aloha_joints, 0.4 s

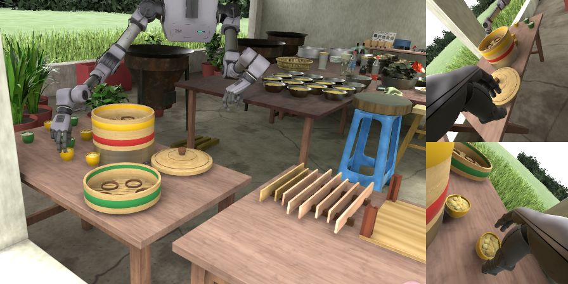R joints 17 36 52 46 -40 -18, 498 -608 67, 0 0 -100, 99 -17 0, 81, tips 15 -1 124, 25 94 126, 5 95 126, -11 40 66, -27 38 59. L joints 36 -5 82 36 -111 -72, 555 130 252, -1 0 -100, 0 100 0, 32, tips 15 -23 125, 23 -70 125, 5 -70 125, -11 -40 66, -27 -38 59. Torso joints 527. Base. Camera 2187 -338 711, -91 21 -35, 21 98 5
[0.622, -0.087, 1.423, 0.620, -1.941, -1.255, 0.33, 0.015, -0.023, 0.125, 0.023, -0.070, 0.125, 0.005, -0.070, 0.125, -0.011, -0.040, 0.066, -0.027, -0.038, 0.059, 0.299, 0.624, 0.913, 0.802, -0.699, -0.312, 0.84, 0.015, -0.001, 0.124, 0.025, 0.094, 0.126, 0.005, 0.095, 0.126, -0.011, 0.040, 0.066, -0.027, 0.038, 0.059, 0.527, 0.000, 0.000, 0.000]

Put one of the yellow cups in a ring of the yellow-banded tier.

[0.621, -0.087, 1.423, 0.621, -1.941, -1.255, 0.33, 0.015, -0.024, 0.125, 0.023, -0.071, 0.126, 0.005, -0.070, 0.125, -0.011, -0.040, 0.066, -0.027, -0.038, 0.059, 0.398, 0.582, 0.702, 0.866, -0.622, -0.480, 0.58, 0.015, 0.013, 0.124, 0.024, 0.081, 0.126, 0.005, 0.082, 0.126, -0.011, 0.040, 0.066, -0.027, 0.038, 0.059, 0.527, 0.000, 0.000, 0.000]
